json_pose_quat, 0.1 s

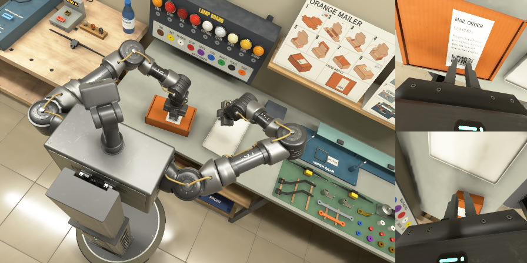R 531 -276 201, 32 20 -93, -84 -39 -37, 15. L 476 -61 93, 0 0 -100, 13 -99 0, 20. Base. Camera -244 -242 1369, 48 3 -88, 38 -91 18
{"right": {"position": [0.531, -0.276, 0.201], "rotation": [0.174, -0.830, 0.523, -0.081], "gripper": 0.015}, "left": {"position": [0.476, -0.061, 0.093], "rotation": [0.000, 0.998, 0.066, 0.002], "gripper": 0.020}, "base": [0.000, 0.000, 0.000]}

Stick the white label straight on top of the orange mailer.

{"right": {"gripper": 0.055}, "left": {"position": [0.476, -0.053, 0.108], "gripper": 0.060}}
